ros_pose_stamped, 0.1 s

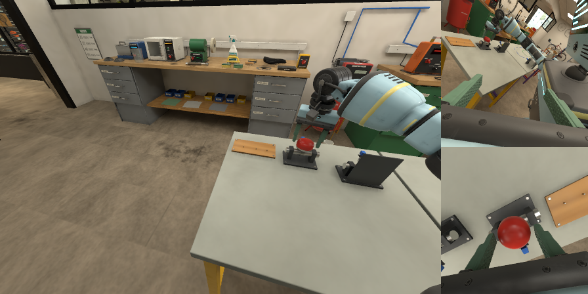R 618 -405 95, 0 1 -100, 63 77 1, 67. L 341 233 314, 5 -97 -24, -91 -14 38, 110. Base. Camera 213 -16 431, 78 -14 -61, -18 -98 0
right_pose: {position: {x: 0.6181, y: -0.4051, z: 0.0955}, orientation: {x: -0.336, y: -0.942, z: -0.006, w: 0.000}}
right_gripper: {position: 0.0675}
left_pose: {position: {x: 0.3406, y: 0.2331, z: 0.3145}, orientation: {x: 0.668, y: -0.414, z: 0.353, w: 0.507}}
left_gripper: {position: 0.1100}
base: {forward: 0.0000, left: 0.0000, turn_left: 0.000}

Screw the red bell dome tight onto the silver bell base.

right_pose: {position: {x: 0.6181, y: -0.4051, z: 0.0935}, orientation: {x: -0.085, y: -0.996, z: -0.006, w: -0.002}}
base: {forward: 0.0001, left: 0.0002, turn_left: 0.000}
